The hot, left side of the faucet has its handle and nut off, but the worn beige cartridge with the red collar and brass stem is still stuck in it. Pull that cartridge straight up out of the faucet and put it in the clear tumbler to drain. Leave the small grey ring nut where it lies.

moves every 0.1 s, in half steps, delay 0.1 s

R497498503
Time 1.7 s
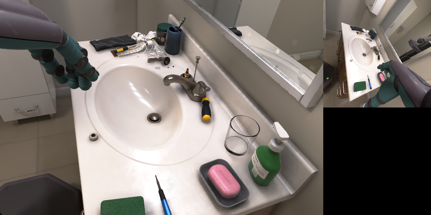C542 R469544296500600500544500590096t515488623i521606624m504606625r487607622l472604602e421459340

Rm500498500
Ri498500500m500481499r500489501l500498501
Ri496500500m500456485r500458494l502476507
Ri495500500m502446462r502437467l506446496
Rm502460457r503451448l507440468
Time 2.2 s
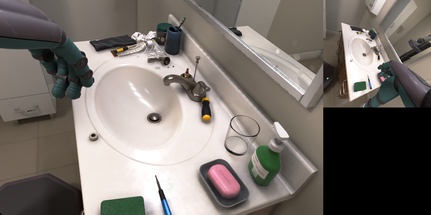C542 R469544296500600500544500590085t515488623i518605624m504571616r487575619l473588608e421459340

Ri498500500m502484470l505463455
Rl501490466
Rm500499494l500500486
Rt500501500i500499500m500500496r500501495l500501494
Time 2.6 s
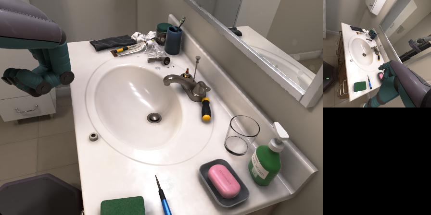C542 R469544296500600500544500590072t515488623i515605624m506544578r490540571l479538564e421459340

R501504513500502500500t500512501i500489501
R506512530499504499500t500515501i500487501
R513524557499508499500t500513498i500485494r500500499
R520536585499510499500t500511493i500486487
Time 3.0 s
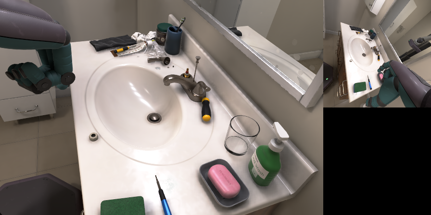C542 R470545298500600500545500589052t515501624i515593625m506544575r490540566l479539560e421459341

R527548610499514499500t501512484i501487484
R532554624499516496500t501510485i501490489
R532558632499518496500t500511490i501490495
R532560635499518496500t501511496i501491499
